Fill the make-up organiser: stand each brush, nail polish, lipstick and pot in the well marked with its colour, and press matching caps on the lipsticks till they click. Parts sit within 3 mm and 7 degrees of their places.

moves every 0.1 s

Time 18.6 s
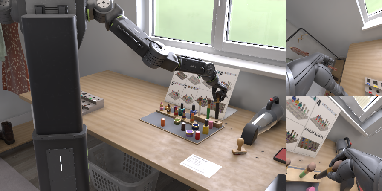C521 R600646617500600500594500533010t512525605i520548606m505548605r492534549l482534544e513578572 L381539710500600500512500401081t513510603i518411604m503410605r489410602l476412586e318488639

R452483504500493500500r499501499e485500472
R440486509501489501500i498493498
R433488513501486501500
R428490518501483501500m500496498r500501499l500501499
R427491521500482501500
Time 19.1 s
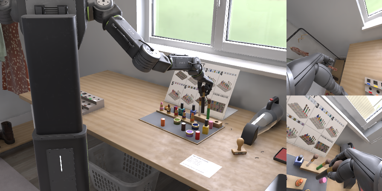C521 R579639621500600499589500546010t512525605i521548606m505548605r491535548l482535543e502578557 L381539710500600500512500401081t513510603i518411604m503410605r489410602l476412586e318488639

R427492524500480501500
R428494525500479501500e485506492
R428494527501478501500e485511497
R429495528501478502500e488511501
R429495529501477502500e495508503
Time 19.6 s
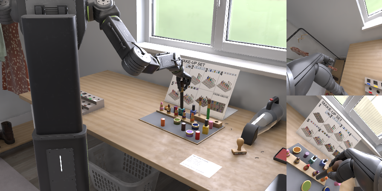C521 R555636630501600499576500565010t512525605i521548606m505548605r492536547l482535543e492580550 L381539710500600500512500401081t513510603i518411604m503410605r489410602l476412586e319488639

R429496530501476501500i498492497e501504505
R430497531500475501500e506504508
R430497531500475501500e510504512
R430497532500475501500
R430498532501474501500
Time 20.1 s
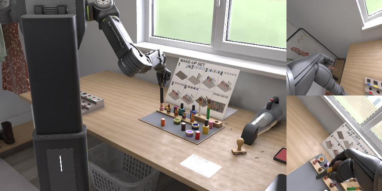C521 R526634643501600499549501587010t512525605i521547606m505548605r492536547l482535543e490580549 L381539710500600500512500401081t513510603i518411604m503410605r489410602l476412586e319488640

R431498533501474501500
R431499533500474501500
R431500533500474501500
R432500533500474501500
R432501533500474501500
